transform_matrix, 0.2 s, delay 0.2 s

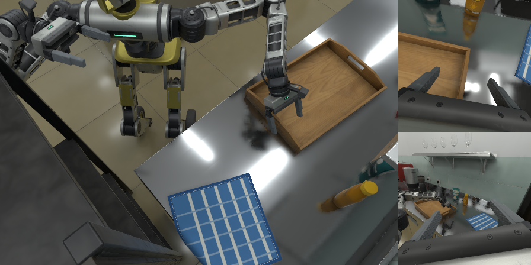R 332 7 432, 23 97 -7, 93 -20 31, 110. L 320 570 91, 46 37 -81, 62 -79 0, 108. Camera 778 296 962, -41 -3 -91, -7 100 0
right matrix: -0.289 0.929 0.232 0.332 0.137 -0.200 0.970 0.007 0.947 0.312 -0.070 0.432; gripper: 0.110
left matrix: 0.635 0.618 0.465 0.320 0.495 -0.786 0.369 0.570 0.593 -0.004 -0.805 0.091; gripper: 0.108

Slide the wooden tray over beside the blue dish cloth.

right matrix: -0.289 0.929 0.232 0.332 0.137 -0.200 0.970 0.008 0.947 0.312 -0.070 0.432
left matrix: 0.625 0.626 0.466 0.322 0.502 -0.780 0.374 0.571 0.598 0.000 -0.801 0.055; gripper: 0.040
